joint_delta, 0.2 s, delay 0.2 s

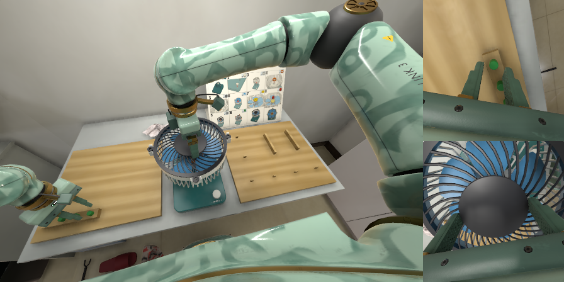R joints 110 14 -103 103 129 -93 17, 415 -12 1023, 0 0 -100, -99 -12 0, 102. L joints 59 82 -79 118 103 -81 -64, 331 377 861, -8 -12 -99, -84 54 0, 30. Torso joints 340. Base. Camera 138 -16 1369, 59 -13 -79, -22 -98 0

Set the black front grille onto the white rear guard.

R503500501499504498500508 L471479487476452544489500 B500500500
